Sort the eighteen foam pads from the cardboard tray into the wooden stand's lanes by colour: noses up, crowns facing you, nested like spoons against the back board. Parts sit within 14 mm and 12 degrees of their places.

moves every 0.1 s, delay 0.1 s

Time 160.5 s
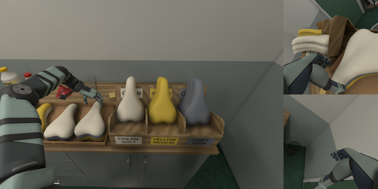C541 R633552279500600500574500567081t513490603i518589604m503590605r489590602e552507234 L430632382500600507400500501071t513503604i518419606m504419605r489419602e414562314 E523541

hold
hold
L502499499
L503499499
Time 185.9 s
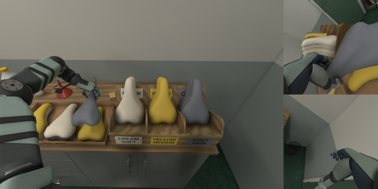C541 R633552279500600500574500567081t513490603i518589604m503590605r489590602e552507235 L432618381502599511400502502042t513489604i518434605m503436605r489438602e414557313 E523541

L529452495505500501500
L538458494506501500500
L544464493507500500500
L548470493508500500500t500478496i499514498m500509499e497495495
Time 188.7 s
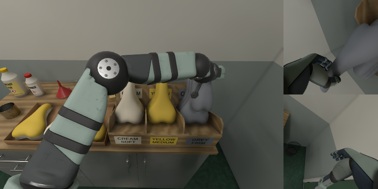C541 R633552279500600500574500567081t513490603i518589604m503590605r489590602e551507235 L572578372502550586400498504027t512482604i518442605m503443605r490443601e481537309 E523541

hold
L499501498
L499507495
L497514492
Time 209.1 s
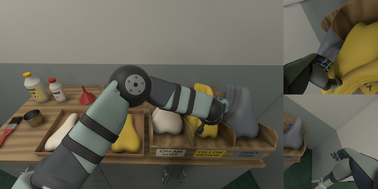C541 R633552279500600500574500567081t513490603i518589604m503590605r489590602e551507235 L578604354500549587400496502034t513490604i518442605m503444605r490446601e493542305 E523541

Lt500509500i500486500m500484501r500486501
Lt500509500i500488500m500486500r499484501
Lt500505500r499488500
Lt500501500
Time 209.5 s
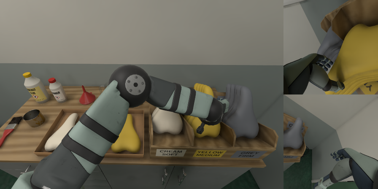C541 R633552279500600500574500567081t513490603i518589604m503590605r489590602e551507235 L578604354500549587400496502063t513501604i518425605m503425605r490427603e493542305 E523541

Lt500498500
Lr500499500
Lt500498500r500499500
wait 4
L498498499
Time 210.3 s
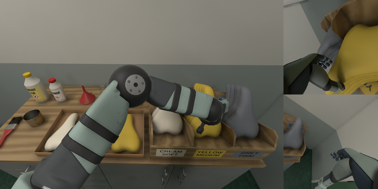C541 R633552279500600500574500567081t513490603i518589604m503590605r489590602e551507235 L578604354500549587400496502064t513499604i518423605m503423605r489422602e493542305 E523541

hold
hold
hold
L498493493t500503500i500497500m500497500r500497500
L497485487i500496500m500496500r500496500
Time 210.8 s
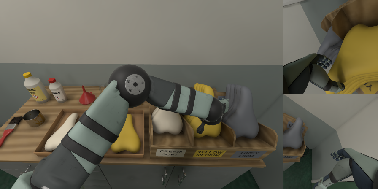C541 R633552279500600500574500567081t513490603i518589604m503590605r489590602e551507235 L578604354500549587400496502064t513499604i518423605m503423605r489422602e493542305 E523541

L491477481498500500500t500503500r500497500
L480475479496499500500
L464481488492499500500e464481508
L449490499488500500500
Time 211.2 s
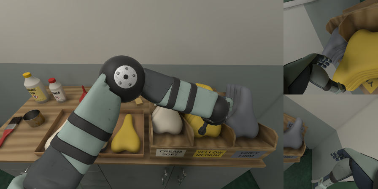C541 R632552279500600500574500567081t513490603i518589604m503590605r489590602e550507235 L572595346500552585400497502071t512502604i518419605m503419605r489419602e484533304 E523541

L442498507486500500500
L441501509487499500500
L443504508487499500500e441502514
L444504506488500500500e440508512
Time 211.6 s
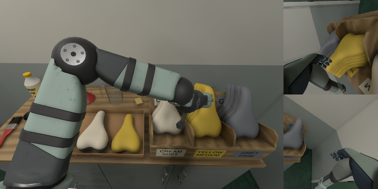C541 R633552280500600500574500568081t513490603i518589604m503590605r489590602e552507235 L549595348499567574400497502071t512503604i518419605m503419605r489419602e460530310 E523541

L444506507488500500500
L444508508488500500500
L444510509489499500500
L444511510489499500500
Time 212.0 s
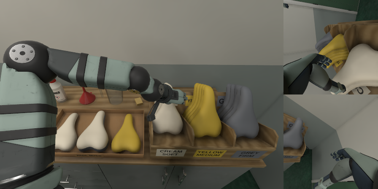C541 R633552279500600500574500567081t513490603i518589604m503590605r489590602e551507235 L526598351500579561400498502071t512503604i518419605m503419605r489419602e434535312 E523541

L445511510489500500500
L446512510489500500500e455525492
L447513510490499501500e460526491
L447515510490499501500
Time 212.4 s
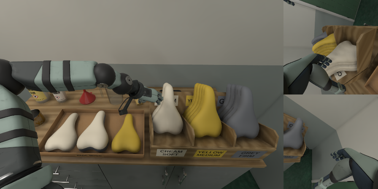C541 R633552280500600500574500567081t513490603i518589604m503590605r489590602e552507235 L502604355500588547400499502071t512503604i518419605m503419605r489419602e414546308 E523541

L447516509490500500500
L447517510490500500500
L448517510491499501500
L449519510491499501500
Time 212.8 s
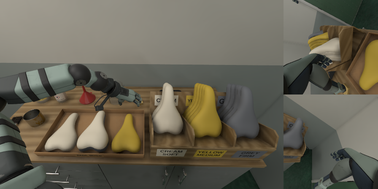C541 R633552280500600500574500567081t513490603i518589604m503590605r489590602e552507235 L483610358500594535400499502071t512503604i518419605m503419605r489419602e404553304 E523541

L450520510491500500500
L450522510490500500500
L451523510491500501500
L452526509492499501500
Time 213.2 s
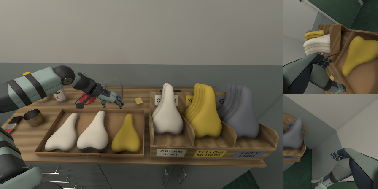C541 R633552280500600500574500567081t513490603i518589604m503590605r489590602e552507235 L458621363500598520400500502071t512503604i518419605m503419605r489419602e398560300 E523541

L456529509492499501500
L461531507493500501500
L473528505495500500500
L485522502
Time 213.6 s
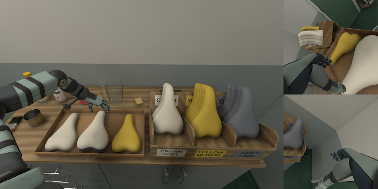C541 R633552280500600500574500567081t513490603i518589604m503590605r489590602e552507235 L440634366500600509400500502071t512503604i518419605m503419605r489419602e401562304 E523541

L494512500
L499503499500500501500
L501499498
hold
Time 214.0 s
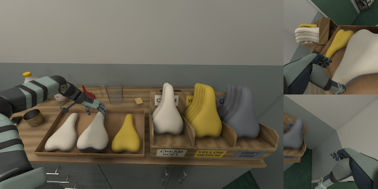C541 R633552279500600500574500567081t513490603i518589604m503590605r489590602e552507235 L437638367500600507400500502071t512503604i518419605m503419605r489419602e401563305 E523541

hold
hold
L501499499
L503498498
hold
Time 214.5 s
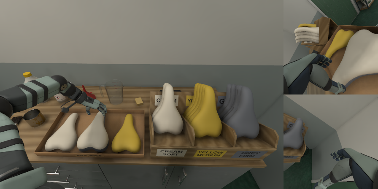C541 R633552280500600500574500567081t513490603i518589604m503590605r489590602e552507235 L438638367500600507400499501071t512503604i518419605m503419605r489419602e401563305 E523541

hold
hold
L500506499501500499500
L499513499
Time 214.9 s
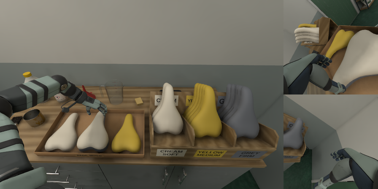C541 R633552280500600500574500567081t513490603i518589604m503590605r489590602e552507235 L438638367500600508400500502071t512503604i518419605m503419605r489419602e401563305 E523541

L499520498501500499500
L499522498501500498500t500497500i500502500m500502500r500501500
L500519498i500501500m500501500r500503500
L500512499501500499500t500490501i500505501m500503500
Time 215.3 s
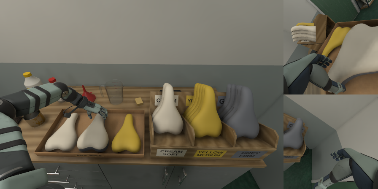C541 R633552280500600500574500567081t513490603i518589604m503590605r489590602e552507235 L438648367502600509400502501068t513500604i518420605m503420605r489420602e401568305 E523541

L501505499t500499500i500502500
Lt500492500i500504500m500503500r500501500
Lt500503499i500500499m500501500
L500499498t500503500i500499500
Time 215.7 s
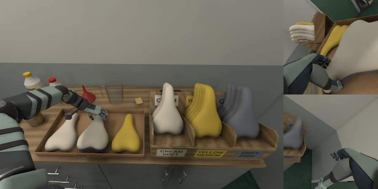C541 R633552280500600500574500567081t513490603i518589604m503590605r489590602e552507235 L438650367503600509400502502059t513495604i518424605m503422605r489422602e401568306 E523541

hold
hold
Lt500495500i500505500m500504500r500503500
Lt500496500i500504500m500505500r500505500
Lt500496500i500504500m500505500
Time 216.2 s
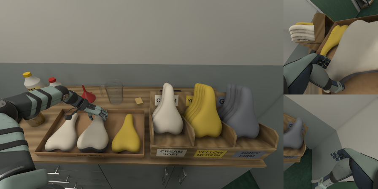C541 R633552280500600500574500567081t513490603i518589604m503590605r489590602e552507235 L438650367503600509400502502060t513497605i518425606m503424605r489423602e401568306 E523541

Lt500496500i500504500m500505500r500505500
Lt500496500i500504500m500505500r500505500
Lt500496500i500504500m500505500r500505500
Lt500501500i500499500m500505500r500505500
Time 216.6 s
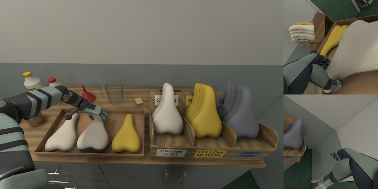C541 R633552280500600500574500567081t513490603i518589604m503590605r489590602e552507235 L438650367503600509400502502052t513493605i518428606m503430605r489429602e401568306 E523541

Lt500496500i500502500m500501500r500504500
Lt501487499i500506500m500502500
Lt501478497i499511499m500504499
L500495499t501478497i499511499m500505499r500503499
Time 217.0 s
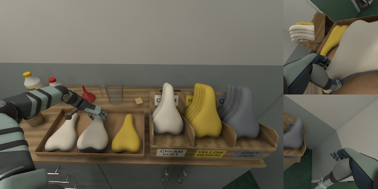C541 R633552280500600500574500567081t513490603i518589604m503590605r489590602e552507235 L437650367503600509400502502049t513492605i518430606m503431605r489433602e401568306 E523541

L501488499t501477496i500513498m500508498r500504499
L501476498i500514498m500509498e499495497
L501464498m500508499
L502455498501500500500
